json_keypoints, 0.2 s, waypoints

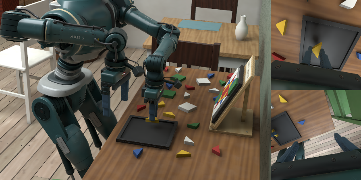R 386 -429 220, 0 0 -100, 0 -100 0, 110. L 404 -154 56, 0 0 -100, 14 -99 0, 24. Base. Camera 932 -1510 818, -37 83 -41, 91 42 2
{"right": {"points": [385.5, -428.7, 339.9, 385.5, -363.8, 219.8, 385.6, -493.8, 219.9]}, "left": {"points": [403.2, -153.5, 176.2, 406.7, -175.5, 56.3, 400.5, -132.3, 56.1]}, "base": [0.0, 0.0, 0.000]}

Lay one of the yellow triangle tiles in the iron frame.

{"right": {"points": [385.6, -428.5, 339.9, 385.6, -363.6, 219.9, 385.7, -493.6, 220.0]}, "left": {"points": [401.6, -156.0, 173.0, 405.9, -175.1, 53.1, 398.8, -137.1, 53.0]}, "base": [-0.7, 0.1, 0.000]}
